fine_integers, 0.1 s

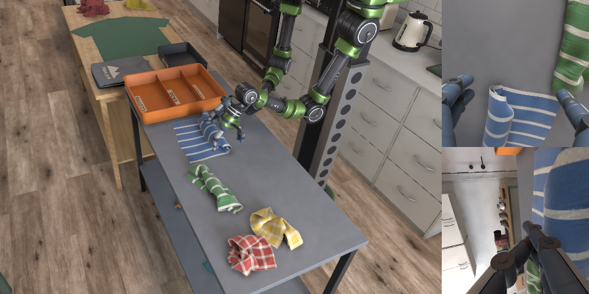R 588 -16 105, 95 1 -31, -31 -1 -95, 0, tips 0 23 142, 12 19 157, -12 18 157. L 590 196 112, 0 0 -100, 99 14 0, 112, tips 0 65 145, 12 -63 147, -12 -64 147. Base. Camera 1146 1202 1083, -35 -67 -65, -91 42 5
58846,-1555,10484,-14459,14259,-10421,0,0,2341,14159,1152,1854,15687,-1152,1814,15652,59033,19617,11170,-20608,-23678,-43,11152,0,6518,14549,1152,-6327,14693,-1152,-6362,14706,0,0,0

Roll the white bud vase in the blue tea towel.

58840,-1533,10113,-14460,14258,-10423,0,0,3841,13059,1151,1230,15501,-1151,1114,15452,59009,19606,11167,-20608,-23677,-44,11176,0,6494,14559,1152,-6366,14684,-1152,-6402,14697,1,11,-2
